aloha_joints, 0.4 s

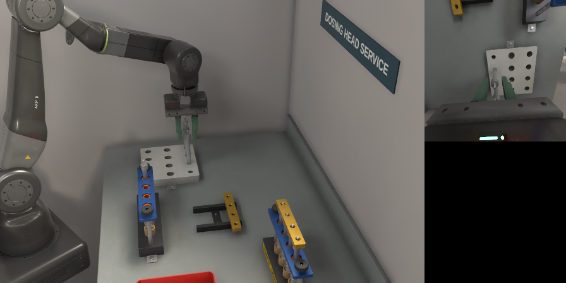R joints 10 25 86 0 69 -66, 497 -148 113, 0 0 -100, -83 56 0, 29. Torso joints 383. Camera -255 -1082 809, 58 64 -51, 73 -68 -2
[0.183, 0.441, 1.498, -0.001, 1.204, -1.157, 0.27, 0.383]

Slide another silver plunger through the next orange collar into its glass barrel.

[0.183, 0.440, 1.498, -0.001, 1.206, -1.156, 0.00, 0.383]
